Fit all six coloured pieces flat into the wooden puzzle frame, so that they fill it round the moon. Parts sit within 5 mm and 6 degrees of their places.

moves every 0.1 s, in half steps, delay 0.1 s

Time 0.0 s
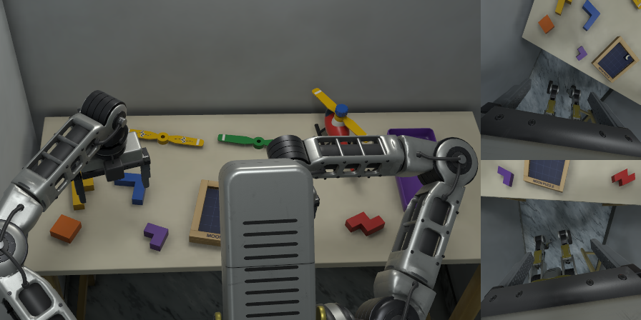C551 R529790446500600500594500533110e600748454 L452786464500600500594500533110e419742401

hold
B500500496
B500500485
B500500470
R503500500 L503500500 B500500455
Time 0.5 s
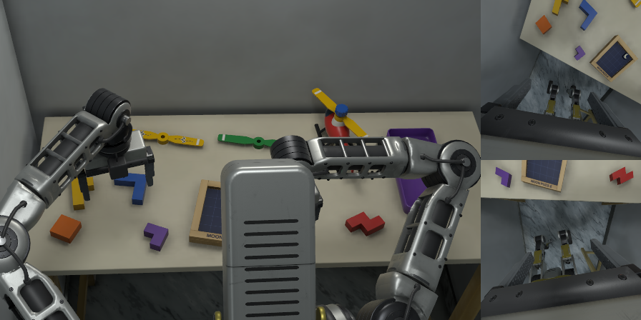C551 R531790445500600500595500530110e601748453 L455786466500600500595500530110e419742403

L504500502 B500500444
B500500436
B500500431
B500500429
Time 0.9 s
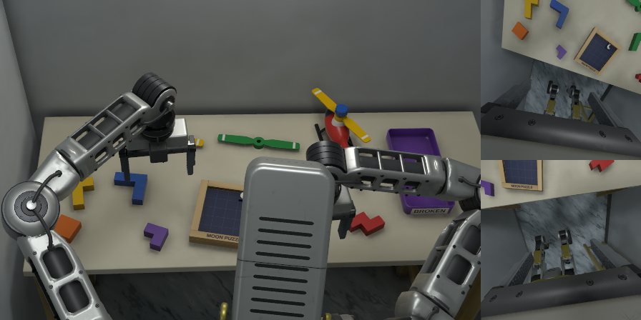C551 R547790442500600500599500513110e615748439 L476786477500600500599500513110e428742419

B500500431
B500500436
B500500445
B500500456
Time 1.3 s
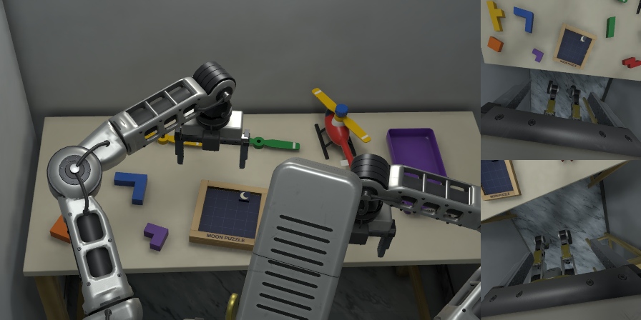C551 R563790436500600500600500492110e630748417 L500786484500600500600500492110e443742438

B500500469
L497500500 B500500484
B504500491
B513500482
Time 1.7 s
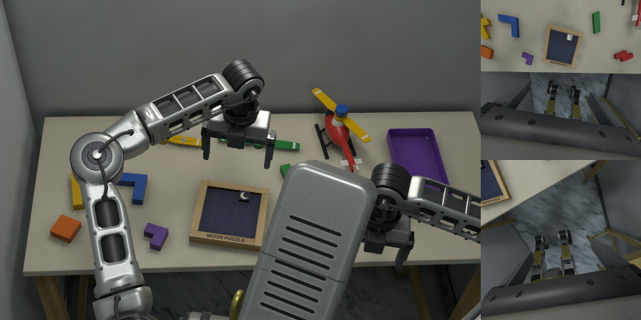C551 R569790432500600500599500484110e635748406 L510786485500600500599500484110e451742446

B526499465
B536498449
L505502504 B543498440
B544498438
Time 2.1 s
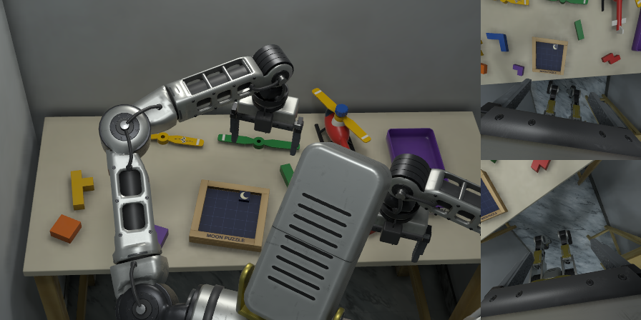C551 R580790438500600500596500473110e641748405 L528786498500600500596500473110e461742462

B541498442
B534498451
B523499466
L496498498 B510500484
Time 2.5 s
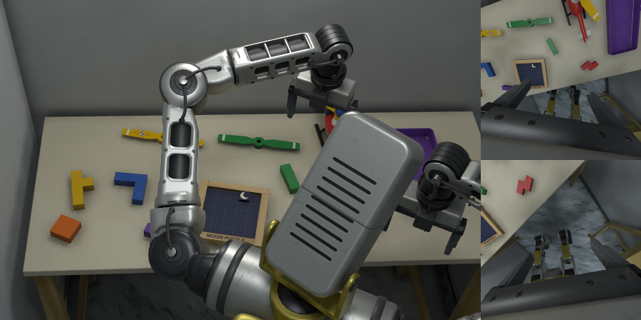C551 R596791445500600500590500457110e651748401 L555786512500600500590500457110e484742489

R496498498 L493498498
hold
hold
hold
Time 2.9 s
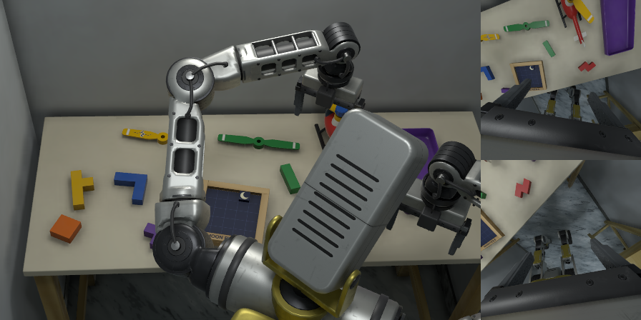C551 R597790444500600500590500456110e653748400 L556786512500600500590500456110e488742492

hold
hold
L494508512500498500460
L486522525500494500460
L479548543500488500460
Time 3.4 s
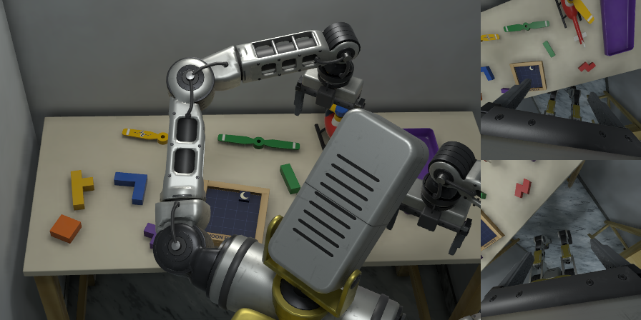C551 R597790444500600500590500456110e653748400 L556787513500600500590500457110e487742492

L473574554500482500461
L472598553500478500500
L477612544500474500500
L482618533500468500500e492546513
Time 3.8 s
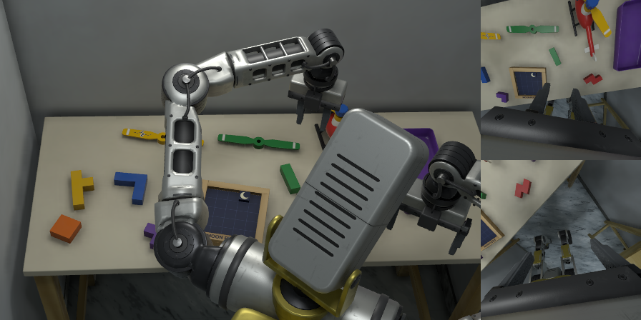C551 R597790444500600500590500456110e653748400 L551802524500600500595500468041e484750495

L486620528500464500500e498546511
L488620524502460499500e504550512
L490616520502454499500
L492602513500448500500
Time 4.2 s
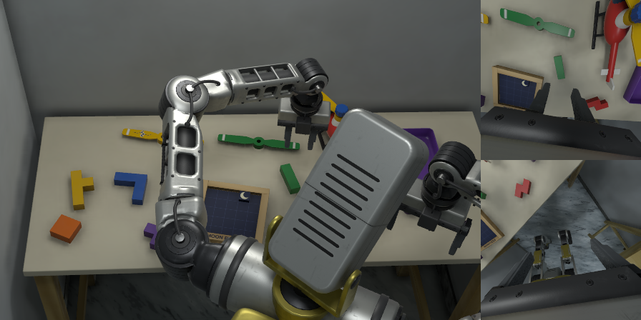C551 R597790444500600500590500456110e653748400 L547829530500600500600500495041e484761498

L496584508500448500500
L498562504500466500500
L500542500502486499500
L500520500
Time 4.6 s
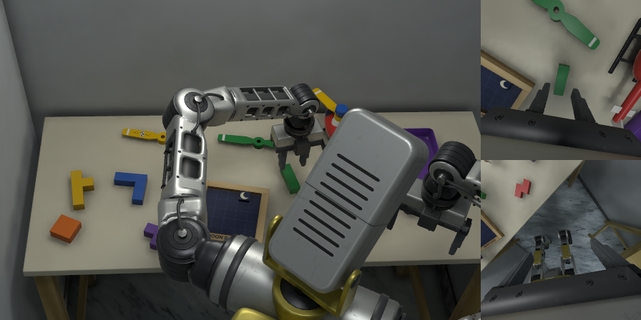C551 R597790444500600500590500456110e653748400 L546848532500600500596500529041e486770499

L500504500500500500500
hold
hold
hold
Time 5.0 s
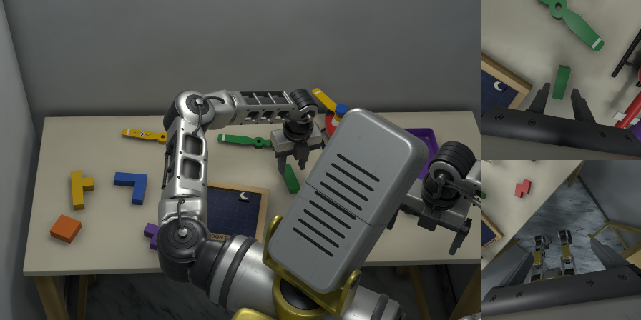C551 R597790444500600500590500456110e653748400 L546850532500600500595500530041e486771500

L500508500
L500516500
L500530500
L500538500
L500534500
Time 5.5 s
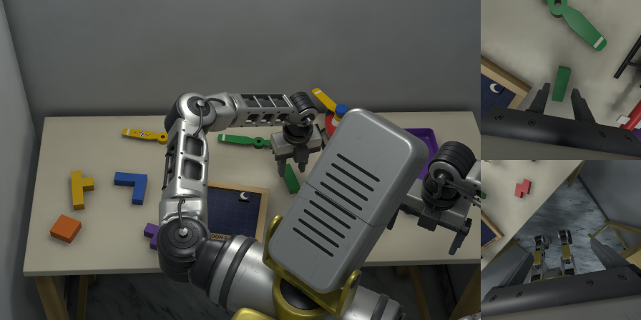C551 R597790444500600500590500456110e653748400 L546854532500600500595500530041e487773500

L500522500
L500510500
hold
hold
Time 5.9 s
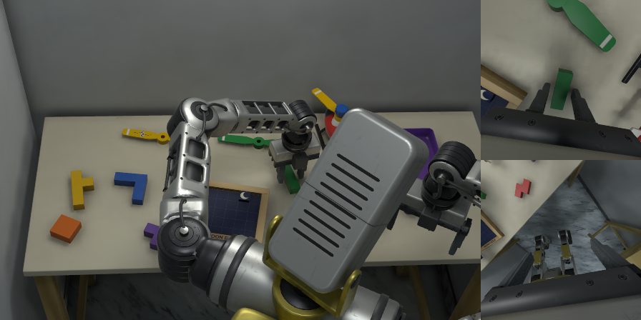C551 R597790444500600500590500456110e653748400 L546859532500600500595500530041e488776500

L500500500500500500470
hold
hold
hold
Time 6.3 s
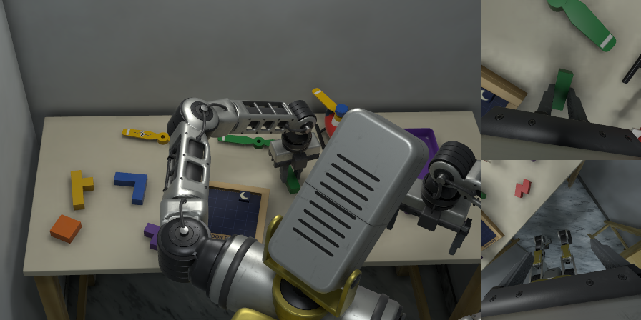C551 R597790444500600500590500456110e653748400 L546859532500600500595500530024e488776500

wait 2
L500484500
L499466498500498500500
L490442490500488500500
L477426479500478500500e460448497
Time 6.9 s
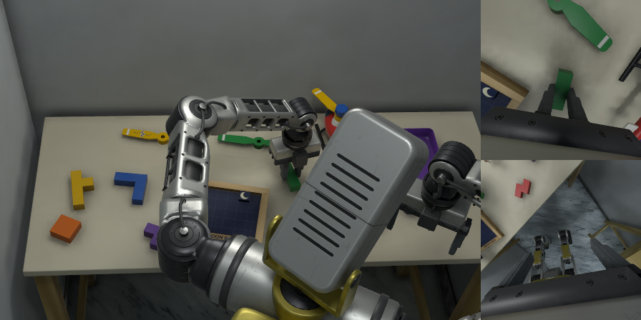C551 R597790444500600500590500456110e653748400 L546856532500600500595500531024e487774500

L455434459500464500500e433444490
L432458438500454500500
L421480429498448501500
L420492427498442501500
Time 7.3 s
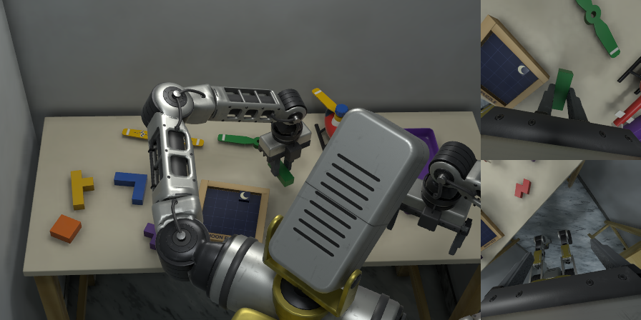C551 R597790444500600500590500456110e653748400 L536843523500600501584499554024e473764498

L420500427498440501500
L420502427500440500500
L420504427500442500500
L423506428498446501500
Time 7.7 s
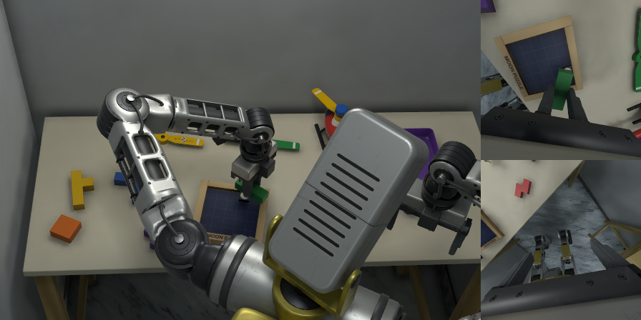C551 R597790444500600500590500456110e653748400 L519842508500600501553499585024e453763490

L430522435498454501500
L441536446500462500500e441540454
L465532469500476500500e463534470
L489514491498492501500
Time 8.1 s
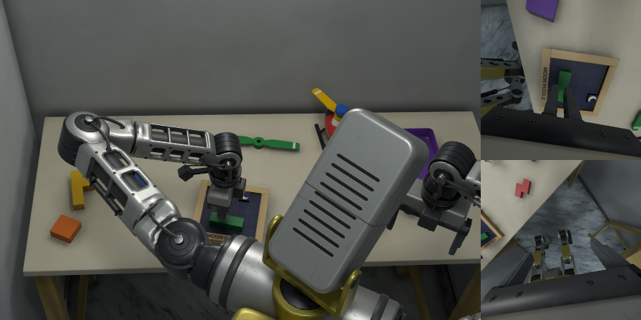C551 R597790444500600500590500456110e653748400 L504846494500600501520499598011e436769479

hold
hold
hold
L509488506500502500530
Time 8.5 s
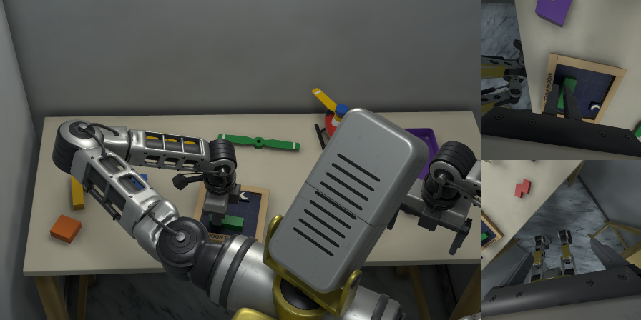C551 R597790444500600500590500456110e653748400 L502848492500600500517500599011e435771478

L519480513500504500500
L525488517
L523500515500502500500
L514504509499502498500
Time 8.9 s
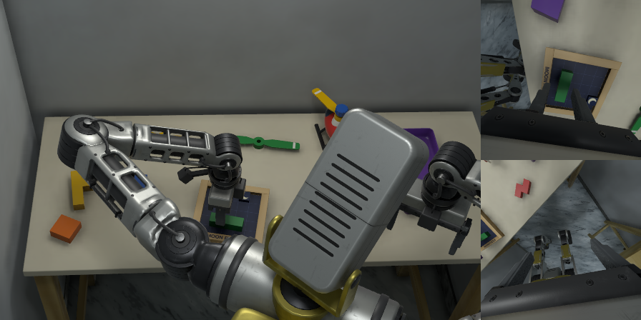C551 R597790444500600500590500456110e653748400 L506845495500600500518500598041e438769481

hold
hold
hold
L500508500
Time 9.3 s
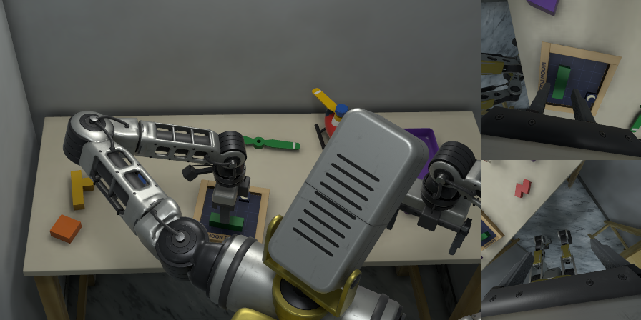C551 R597790444500600500590500456110e653748400 L507846496500600500519500598041e440769482

L499518498
L499530498501500502500
L500538500
L500534500
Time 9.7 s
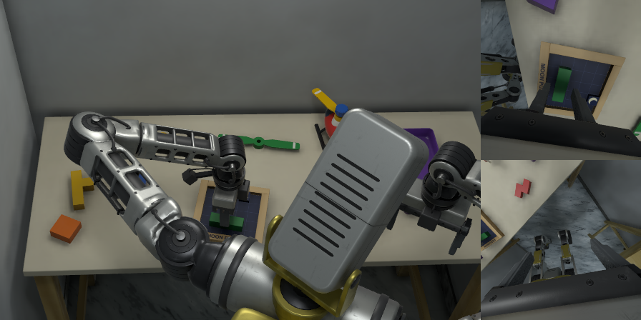C551 R597790444500600500590500456110e653748400 L507849496500600500519500598041e440770483

L500522500
L500510500
hold
hold
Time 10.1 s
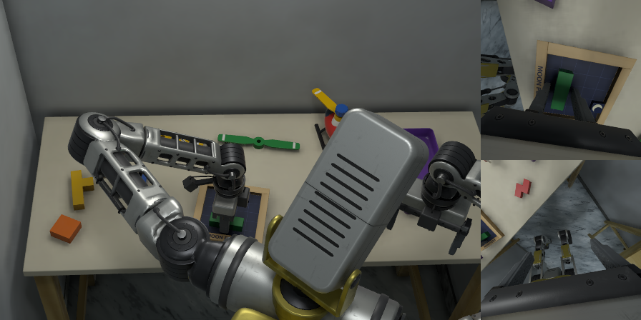C551 R597790444500600500590500456110e653748400 L507855496500600500519500598041e442772484

L500500500500500500470
hold
hold
hold
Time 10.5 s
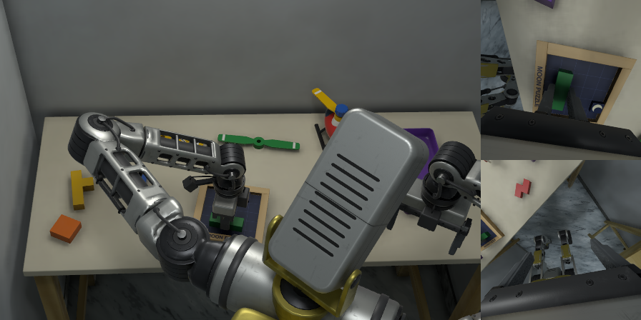C551 R597790444500600500590500456110e653748400 L507855496500600500519500598024e442772484

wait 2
L500486500
L500470500
L499446498
L494434495498498501500
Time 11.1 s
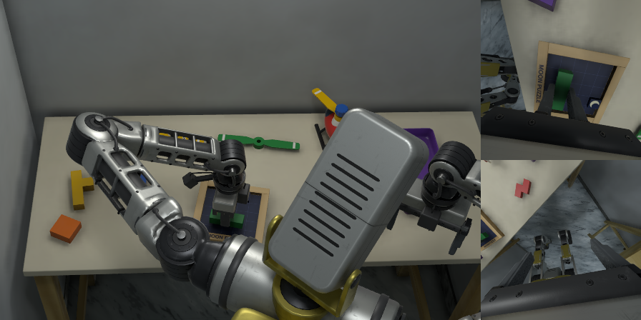C551 R597790444500600500590500456110e653748400 L507850496500600500519500598024e441771483

L479472485498494501500
L465524476500492500500
L473542483500494500500
L490532493500496500500e499500498
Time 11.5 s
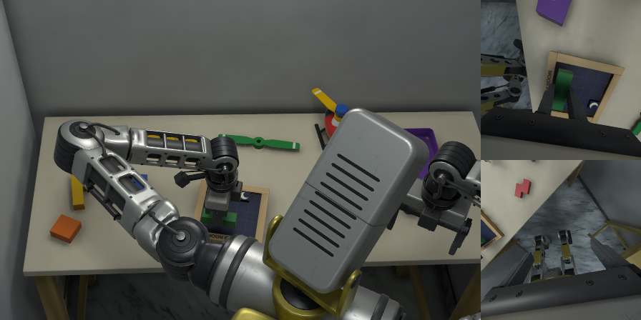C551 R597790444500600500590500456110e653748400 L502848492500600500515500599024e435771479

L499518498e506496505
hold
hold
hold
hold
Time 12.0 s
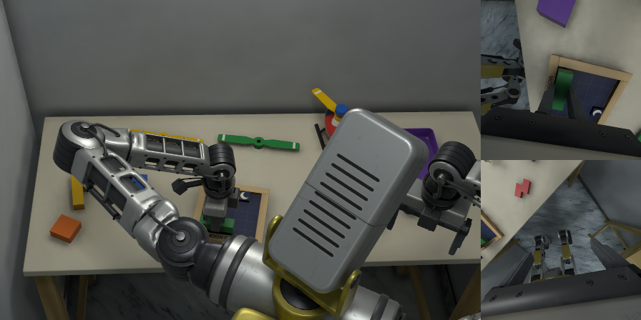C551 R597790444500600500590500456110e653748400 L502851492499600500514500599024e435771479

hold
L500502500
L500508500
L500510500
L499510498
L496510495
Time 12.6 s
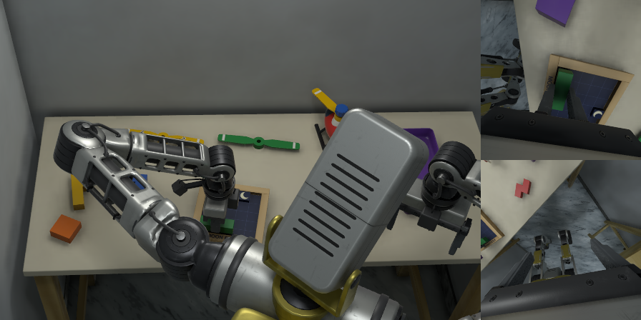C551 R597790444500600500590500456110e653748400 L502852492499600500514500599024e436772479

L495510496
L497510500
L500506500
hold
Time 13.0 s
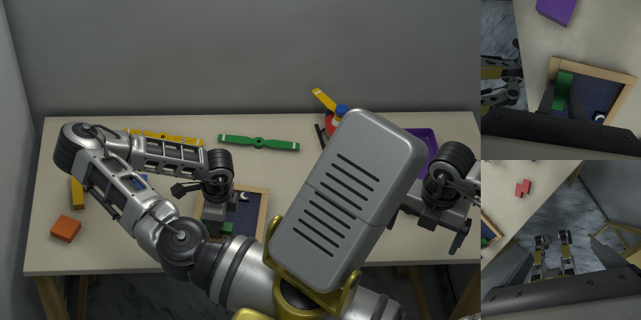C551 R597790444500600500590500456110e653748400 L501854491500600500514500599024e436772479

hold
L500500500500500500510
L500500500500500500509
hold
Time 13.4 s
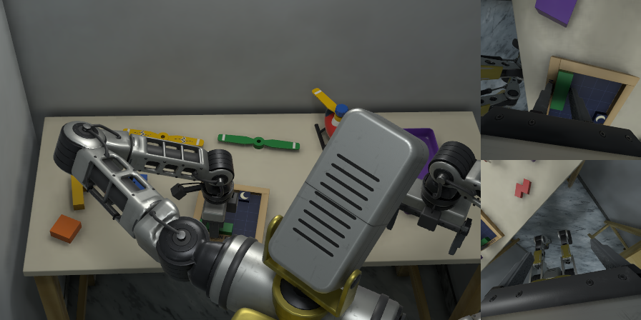C551 R597790444500600500590500456110e653748400 L501855491499600500514500599034e436772479

L500492500
L500476500
L490462500500514500500
L474454499500538500535
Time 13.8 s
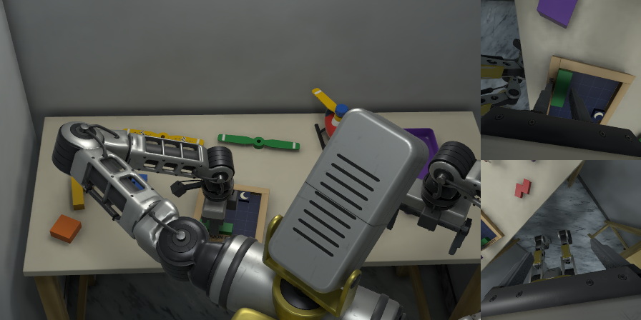C551 R597790444500600500590500456110e653748400 L501851491499600500515500599033e435772478

L459462498500558500500
L447482499500572500500
L446496500498580501500
L447500499498582501500
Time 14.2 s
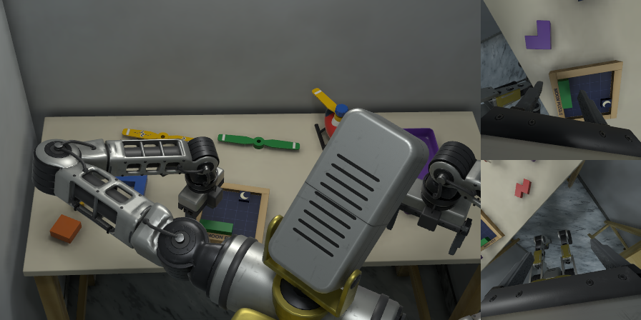C551 R597790444500600500590500456110e653748400 L491845491500600500558500582068e426773468

L450500499500582500500
L450500499500582500500
L449500498500582500500
L447502499500582500500e480524443
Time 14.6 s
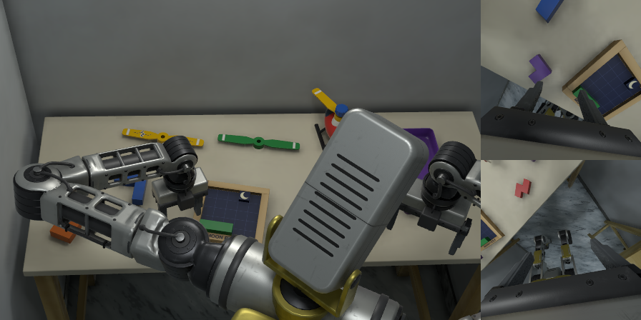C551 R597790444500600500590500456110e653748400 L480845491500600500594500533068e419777456

L446508497498578501500e485524449
L448514501500574500500
L460522499501558502500
L479526498501534502500
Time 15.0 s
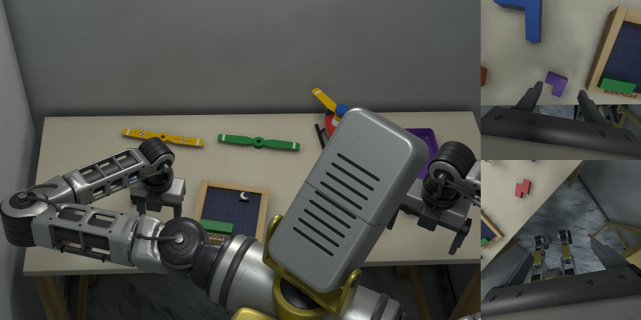C551 R597790444500600500590500456110e653748400 L469847491500600500597500477068e416781444

L494520499500516500500
hold
L500500500
hold
L500500500
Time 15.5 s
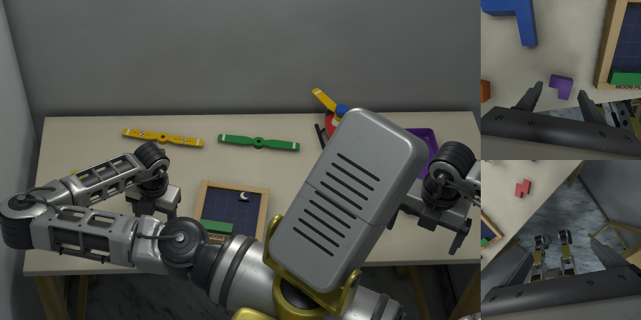C551 R597790444500600500590500456110e653748400 L467850491500600500594500467068e415781442

L500506500
L500512500
L500524500
L500536500501498502500
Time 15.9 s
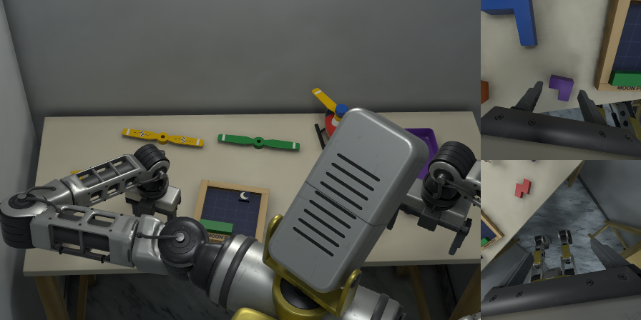C551 R597790444500600500590500456110e653748400 L467852491500600500594500467068e415781443

L500534500
L502526499500500500500
L502514499
L500506500
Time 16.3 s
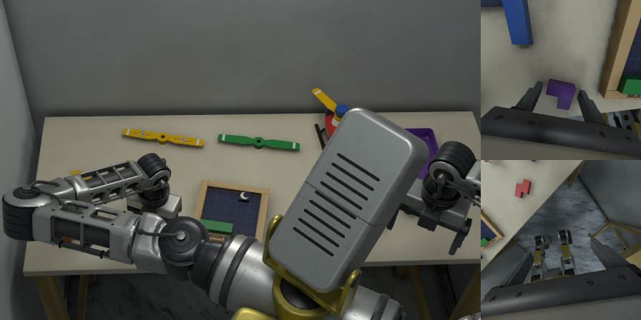C551 R597790444500600500590500456110e653748400 L467859490500600500594500467068e416779446

hold
L500500500500500500470
hold
hold
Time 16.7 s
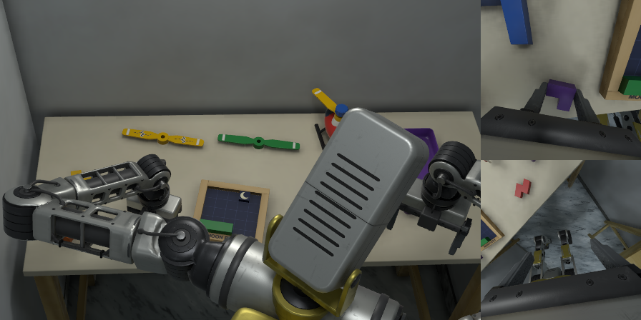C551 R597790444500600500590500456110e653748400 L467859490500600500595500467050e416779446

hold
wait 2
L500484500
L500466500500496500500
L503454500500476500500
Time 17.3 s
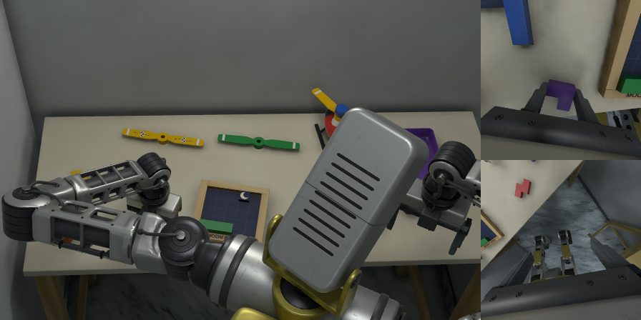C551 R597790445500600500590500456110e653748400 L467857490500600500595500468050e416779446

L508448501500454500500
L518454504500436500500
L526464506498424501500
L532474506498418501500
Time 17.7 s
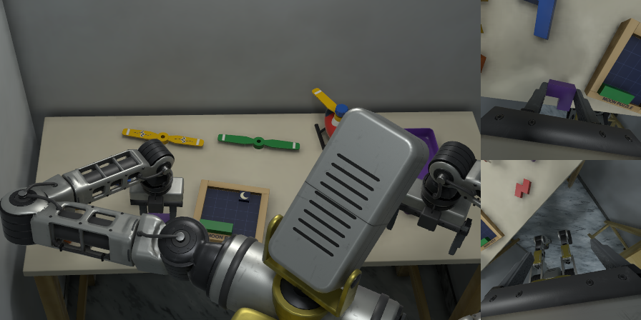C551 R597790444500600500590500456110e653748400 L470846491500600500600500506050e415780444

L532482506500418500500
L532488506502418499500
L535490507502418499500
L535494507500418500500
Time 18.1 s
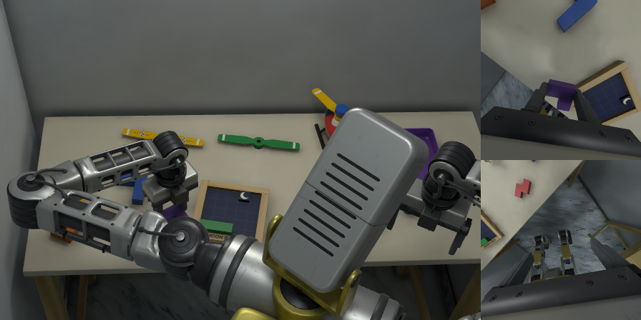C551 R597790444500600500590500456110e653748400 L477843492499600500578500563050e418778452

L532496506499418498500
L532496506499418498500
L532498506500418500500
L532500506501418502500
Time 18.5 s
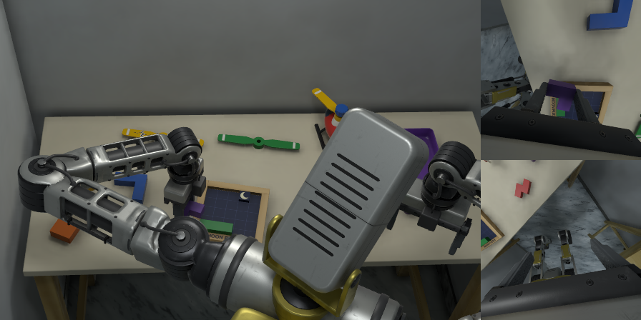C551 R597790444500600500590500456110e653748400 L484842494500600499527501596050e421775460

L532498506502418499500
L532498506502418499500
L534500505500418500500
Re500502500 L536500506500418500500e527486537
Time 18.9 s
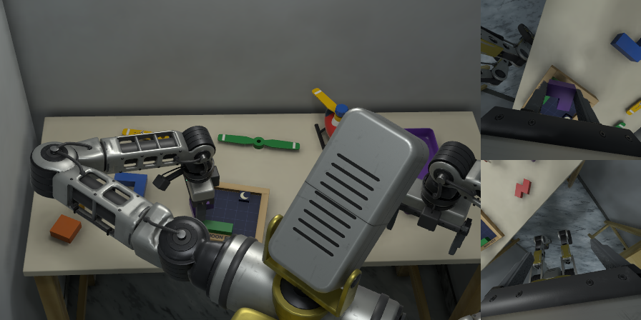C551 R597790444500600500590500456110e653748400 L492841495500600500466500594050e425774467

L536500508500418500500e529484536
L537502510500418500500e532486536
L539508506500418500500
L538514507502422499500
